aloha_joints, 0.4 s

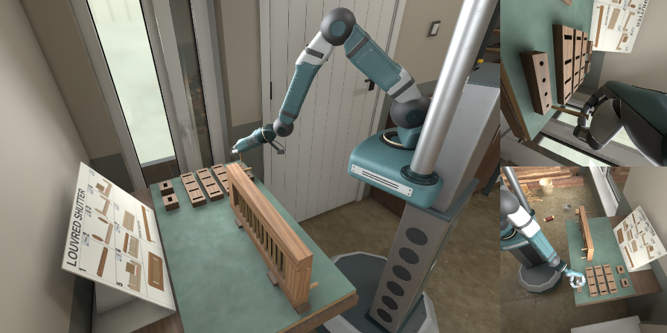R joints -33 40 121 -43 -66, 569 305 116, 79 -13 -59, 18 98 1, 0, tips 17 35 106, 19 55 107, 7 44 66. Torso joints 653. Base. Camera -226 881 649, 66 -53 -53, -65 -76 -5
[-0.581, 0.694, 2.108, -0.747, -1.144, 0.00, 0.017, 0.035, 0.106, 0.019, 0.055, 0.107, 0.007, 0.044, 0.066, 0.653, 0.000, 0.000, 0.000]

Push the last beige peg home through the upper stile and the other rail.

[-0.613, 0.612, 2.173, -0.664, -0.943, 0.00, 0.018, 0.040, 0.104, 0.019, 0.050, 0.105, 0.007, 0.043, 0.063, 0.653, 0.000, 0.000, 0.000]
